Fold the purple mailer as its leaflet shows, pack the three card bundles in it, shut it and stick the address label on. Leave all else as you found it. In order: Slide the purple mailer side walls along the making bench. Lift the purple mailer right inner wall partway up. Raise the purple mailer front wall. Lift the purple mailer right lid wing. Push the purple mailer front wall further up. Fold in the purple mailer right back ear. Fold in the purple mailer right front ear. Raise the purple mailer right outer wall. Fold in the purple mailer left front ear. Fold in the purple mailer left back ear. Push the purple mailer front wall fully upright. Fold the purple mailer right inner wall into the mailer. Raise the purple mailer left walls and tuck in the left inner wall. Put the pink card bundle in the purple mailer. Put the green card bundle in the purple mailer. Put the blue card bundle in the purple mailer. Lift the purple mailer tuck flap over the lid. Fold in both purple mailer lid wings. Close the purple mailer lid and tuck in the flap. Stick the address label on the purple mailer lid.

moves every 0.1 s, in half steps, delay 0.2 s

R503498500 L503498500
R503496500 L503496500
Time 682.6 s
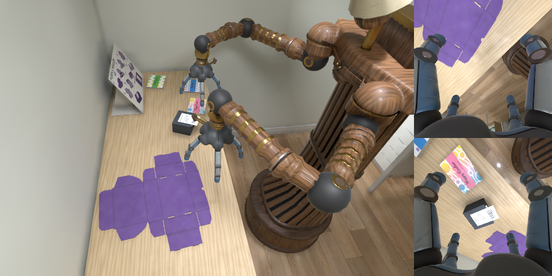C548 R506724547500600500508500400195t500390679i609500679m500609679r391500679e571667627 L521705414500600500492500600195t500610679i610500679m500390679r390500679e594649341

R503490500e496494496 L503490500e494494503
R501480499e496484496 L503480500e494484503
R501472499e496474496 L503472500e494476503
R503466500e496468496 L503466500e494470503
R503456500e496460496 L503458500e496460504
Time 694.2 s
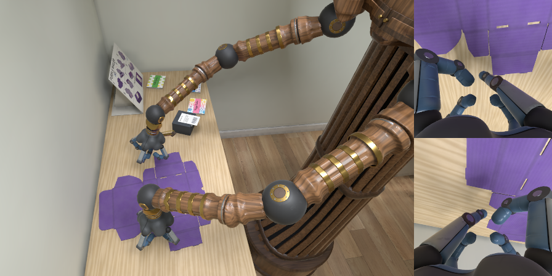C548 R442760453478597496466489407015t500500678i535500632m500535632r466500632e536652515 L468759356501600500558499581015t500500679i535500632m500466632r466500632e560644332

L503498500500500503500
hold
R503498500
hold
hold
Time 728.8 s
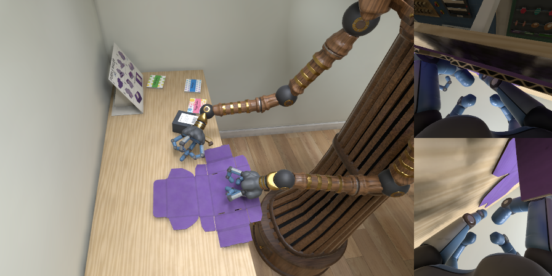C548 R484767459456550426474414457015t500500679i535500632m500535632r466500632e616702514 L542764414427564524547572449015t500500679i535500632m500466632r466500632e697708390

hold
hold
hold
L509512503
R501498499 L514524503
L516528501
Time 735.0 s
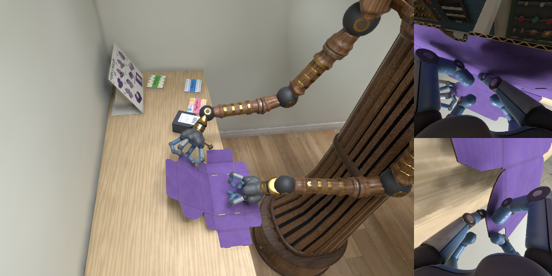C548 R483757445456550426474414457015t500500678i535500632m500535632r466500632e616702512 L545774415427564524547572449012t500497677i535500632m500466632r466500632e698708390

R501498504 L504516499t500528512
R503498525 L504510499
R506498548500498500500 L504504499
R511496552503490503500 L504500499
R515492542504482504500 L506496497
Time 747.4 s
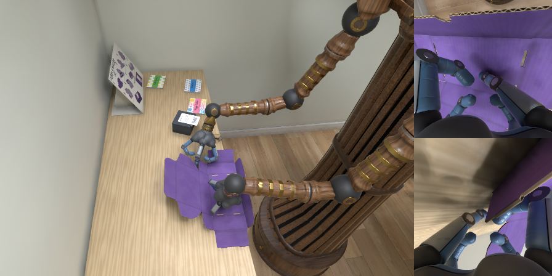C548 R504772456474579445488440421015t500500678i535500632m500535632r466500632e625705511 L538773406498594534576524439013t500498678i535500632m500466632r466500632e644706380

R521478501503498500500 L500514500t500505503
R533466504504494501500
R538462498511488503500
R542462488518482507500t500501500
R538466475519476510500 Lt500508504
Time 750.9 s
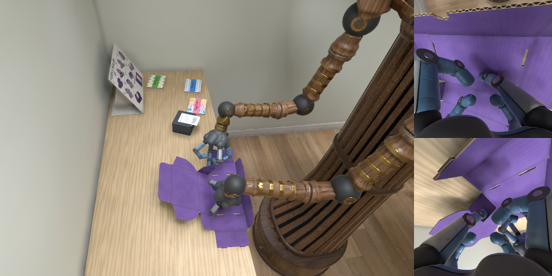C548 R519758445476583450526456414015t500500679i535500632m500535632r466500632e637709506 L537773406496594535575525439014t500499677i535500632m500466632r466500632e644706380

R492506520501518487500 Lt500524510
R495502511501512493500 Lt500522510
R500500503500504497500 Lt500524511
Lt500523511
hold
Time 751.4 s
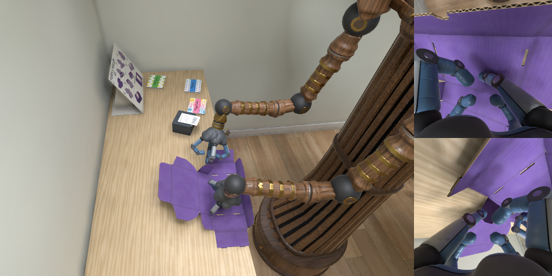C548 R517760451478586454505453412015t500500679i535500632m500535632r466500632e634708507 L537773406496594534575525439013t500499677i535500632m500466632r466500632e644706380

hold
Lt500524510
hold
Re498500490 Lt500525510
hold
Re500500489
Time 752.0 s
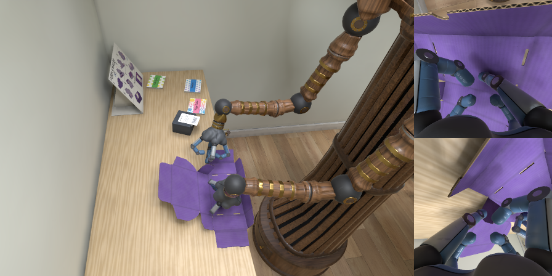C548 R517760451478586453505453412015t500500679i535500632m500535632r466500632e634708507 L537773406496594535575525439013t500498677i535500632m500466632r466500632e644706380

Lt500526511
Re498500490
Lt500527512
Re498500490 Lt500528512
Lt500526512
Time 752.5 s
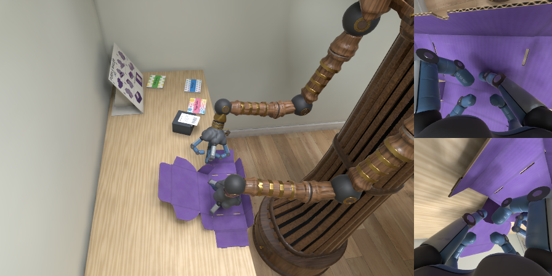C548 R517760451478586453505453412015t500500679i535500632m500535632r466500632e634708504 L537773406496594535575525439015t500500677i535500632m500466632r466500632e644706380

Lt500524511
Re498500490 Lt500522510
Lt500520509
R521498504500498503500 Lt500519509
R551496525500498506500 Lt500519509
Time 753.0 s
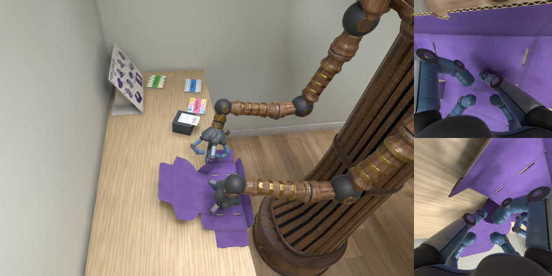C548 R517760451478586453505453412015t500500679i535500632m500535632r466500632e635708502 L537773406496594535575525439014t500499678i535500632m500466632r466500632e644706380

R577494533499496507500 Lt500520509
R583494533499496507500 Lt500521509
R581494534499496507500 Lt500522509
R578492537497494509500 Lt500522510
R577496538494492509500e586496497 Lt500521510
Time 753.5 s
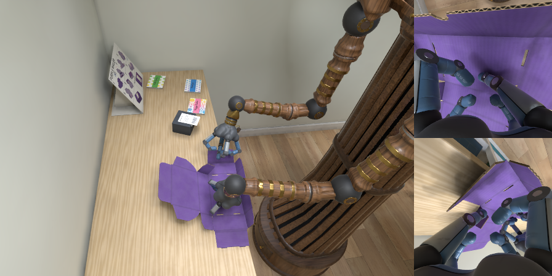C548 R534759458475584452510453412015t500500679i535500632m500535632r466500632e652710501 L538773406496594535576525439012t500497677i535500632m500466632r466500632e644706380

R578504540494492509500e585492499 Lt500522510
R578516534493490510500 Lt500521510
R577528521490490513500 Lt500520509
R569538503490490513500e575484503 Lt500519509
R559542485490490513500e560484510
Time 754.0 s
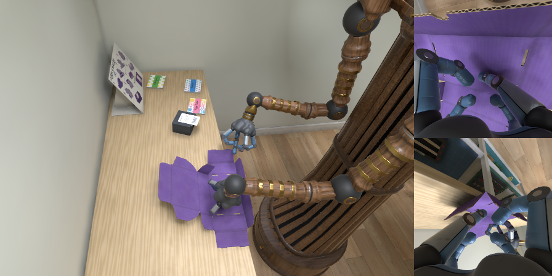C548 R555760468470579446522450416015t500500679i535500632m500535632r466500632e677709499 L537773406496594535575525439013t500498677i535500632m500466632r466500632e644706380

R542534468492490509500e540488519 Lt500519509
R518516459496496504500e517494520 Lt500518509
R499502466 Lt500517509
R491494480
R480488492501500499500 Lt500518509
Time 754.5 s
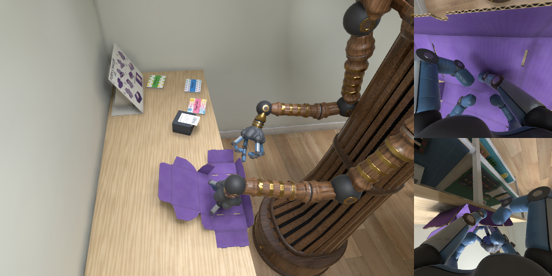C548 R566767461468572439532447421015t500500679i535500632m500535632r466500632e691705502 L538773406497594534576525439012t500497676i535500632m500466632r466500632e644706380

R467484499503500494500
R463482498504504490500
R467484493507506484500
R473486488510506481500 Lt500519509
R474486486510506481500 Lt500520509
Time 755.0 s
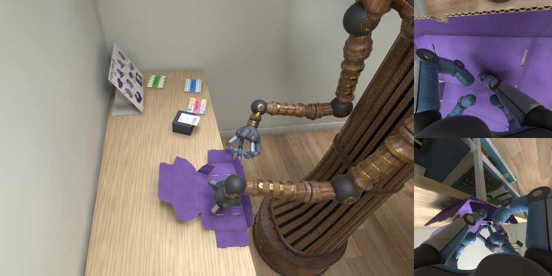C548 R558764459471575441527447419015t500500679i535500632m500535632r466500632e684707502 L538773406497594534576525439011t500496677i535500632m500466632r466500632e644706380

R473484479511508480500
R467482468511510477500t500501499 Lt500521509
R470484457505508477500 Lt500522510
R478488451494504483500t500502499 Lt500522510
R489492448487500487500 Lt500522510
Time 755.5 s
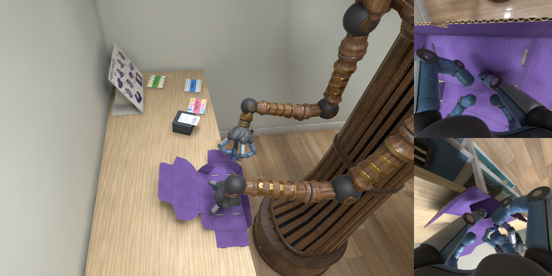C548 R550760452484585450508451413016t500499679i535500632m500535632r466500632e663710501 L538773406497594534576525439012t500497677i535500632m500466632r466500632e644706380

R501498448484500488500 Lt500523510
R512504447486500489500t500502499
R526510450489498492500
R533512460493498496500
R536512468 Lt500523510
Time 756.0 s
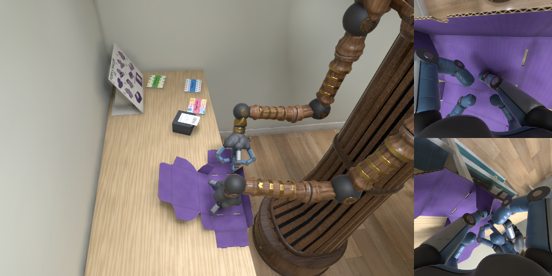C548 R550760439493580441503441419015t500500678i535500632m500535632r466500632e657710501 L537773406496594534575525439013t500498677i535500632m500466632r466500632e644706380

R535512478
R525510488 Lt500524510
R503502500
R476490513t500500501
R458482529501502501500t500499501 Lt500522510
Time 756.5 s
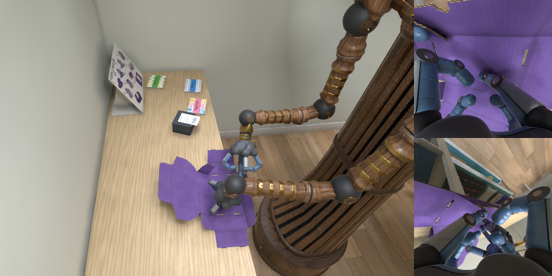C548 R558763433494579439502439421014t500501678i535500632m500535632r466500632e663710501 L537773406496594535575525439013t500498677i535500632m500466632r466500632e644706380

R458482543504502504500
R471486553510500507500 Lt500521510
R487492557514500511500 Lt500520510
R501498557517500514500 Lt500519510
R514504552519500512500 Lt500518509
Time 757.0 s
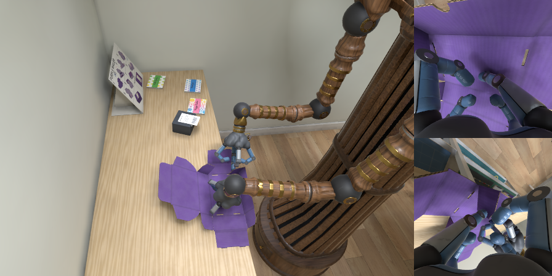C548 R548760444490582443504443418015t500500679i535500632m500535632r466500632e657710501 L537773406497594535575525439013t500499677i535500632m500466632r466500632e644706380

R513506538516500510500 Lt500520509
R509504517
hold
Lt500518509
Lt500516509
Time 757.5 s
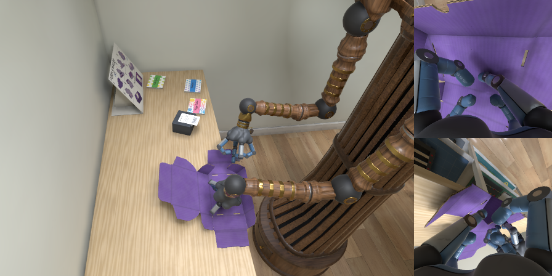C548 R550761454483587453509454412015t500500679i535500632m500535632r466500632e664710502 L538773406496594534576525439012t500498676i535500632m500466632r466500632e644706380

hold
R503498500 Lt500517509
R514490508497504503500 Lt500519509
R529484517496510504500
R530498515493518510500
R526516508490526516500
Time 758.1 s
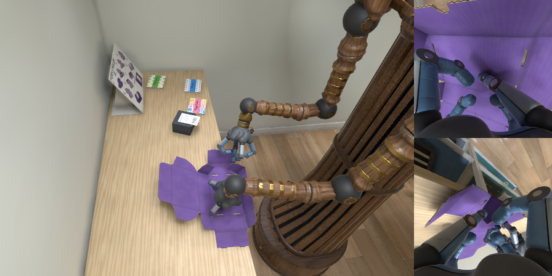C548 R552760455482586452508453412015t500500679i535500632m500535632r466500632e667710502 L538773406497594534576525439011t500496677i535500632m500466632r466500632e644706380

R527524504489530517500 Lt500520509
R528524505488532516500e596476487 Lt500521509
R531528505488532516500 Lt500522510
R534530505489532517500e590468499
R535538506489532517500e584468511
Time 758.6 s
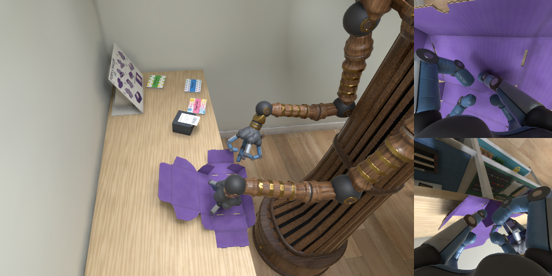C548 R558763457461579452493446416015t500500679i535500632m500535632r466500632e689706501 L538773406497594534576525439012t500497677i535500632m500466632r466500632e644706380

R534544508488532519500e571468507 Lt500523510
R527542509486532517500e557472510
R521534507488532516500e543478508
R514528505490530516500e531484502 Lt500523510
R504524501490526513500e516492498
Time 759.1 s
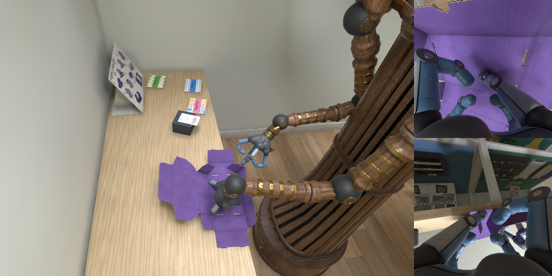C548 R566772459437566459479434428015t500500679i535500632m500535632r466500632e709698502 L537773406496594535575525439012t500498677i535500632m500466632r466500632e644706380

R487530496493518510500e489506495 Lt500523510
R472536492
R479524493 Lt500522510
R494508497500502500500 Lt500520510
R503500500 Lt500519509
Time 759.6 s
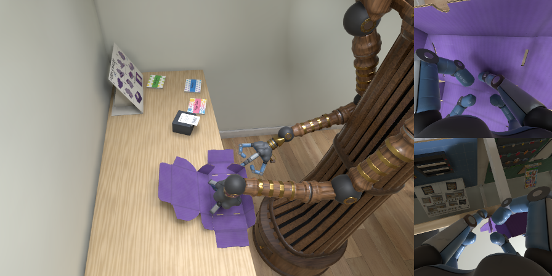C548 R564781460424556468473427437015t500500679i535500632m500535632r466500632e710698502 L537773406496594535575525439013t500498677i535500632m500466632r466500632e644706380

Lt500520509
R499498499 Lt500521510
R480500497 Lt500519510
R459500496500498500500 Lt500520510
R456498496
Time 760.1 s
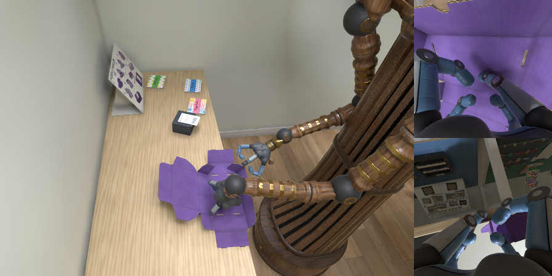C548 R563782459423556469472427437015t500500679i535500632m500535632r466500632e709698501 L538773406497594535575525439012t500498676i535500632m500466632r466500632e644706380

R465498496 Lt500521510
R479492496 Lt500522510
R493486496e496502501
R500478500e502500513
R500472503500498500500e504498515 Lt500523509
